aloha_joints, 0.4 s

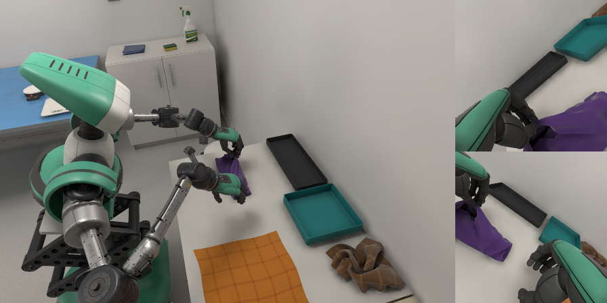R joints 90 78 -55 131 74 -72 49, 515 -213 97, 0 15 -99, 99 12 2, 41, tips 15 19 124, 21 75 126, 4 75 125, -12 75 122, -27 76 110. L joints 86 23 -58 111 30 -97 59, 594 4 83, 17 -2 -99, -98 8 -17, 0, tips 14 -44 122, 20 -56 126, 5 -53 124, -12 -50 122, -28 -51 109. Torso joints 87. Base. Camera 399 -846 802, 15 77 -63, 97 -24 -5
[1.498, 0.408, -1.015, 1.944, 0.522, -1.690, 1.034, 0.00, 0.014, -0.044, 0.122, 0.020, -0.056, 0.126, 0.005, -0.053, 0.124, -0.012, -0.050, 0.122, -0.028, -0.051, 0.109, 1.570, 1.361, -0.961, 2.282, 1.297, -1.250, 0.854, 0.42, 0.015, 0.019, 0.124, 0.021, 0.075, 0.126, 0.004, 0.075, 0.125, -0.012, 0.075, 0.122, -0.027, 0.076, 0.110, 0.087, 0.000, 0.000, 0.000]

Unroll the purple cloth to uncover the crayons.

[1.575, 0.318, -0.961, 1.759, 0.660, -1.756, 0.946, 0.00, 0.018, -0.065, 0.112, 0.020, -0.039, 0.119, 0.005, -0.049, 0.123, -0.012, -0.050, 0.122, -0.027, -0.052, 0.109, 1.570, 1.362, -0.961, 2.282, 1.297, -1.249, 0.853, 0.43, 0.015, 0.019, 0.124, 0.021, 0.075, 0.126, 0.004, 0.075, 0.125, -0.012, 0.075, 0.122, -0.027, 0.077, 0.110, 0.087, 0.000, 0.000, 0.000]
